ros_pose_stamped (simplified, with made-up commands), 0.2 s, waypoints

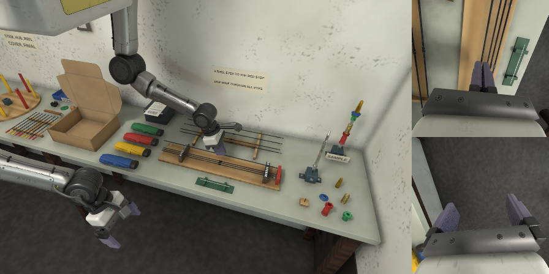R 195 -260 98, 42 0 -91, 0 -100 0, 94. L 365 153 72, 37 1 -93, 0 -100 -1, 2. Base. Camera 535 -520 742, -25 72 -65, 95 32 -1
right_pose: {position: {x: 0.1949, y: -0.2604, z: 0.0976}, orientation: {x: 0.976, y: 0.002, z: 0.218, w: 0.001}}
right_gripper: {position: 0.0940}
left_pose: {position: {x: 0.3649, y: 0.1532, z: 0.0718}, orientation: {x: -0.982, y: -0.001, z: -0.187, w: 0.004}}
left_gripper: {position: 0.0021}
base: {forward: 0.0000, left: 0.0000, turn_left: 0.000}

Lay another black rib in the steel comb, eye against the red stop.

right_pose: {position: {x: 0.1947, y: -0.2601, z: 0.0976}, orientation: {x: 0.976, y: 0.002, z: 0.217, w: 0.001}}
left_pose: {position: {x: 0.3643, y: 0.1470, z: 0.0713}, orientation: {x: -0.983, y: -0.001, z: -0.185, w: 0.003}}
left_gripper: {position: 0.0003}
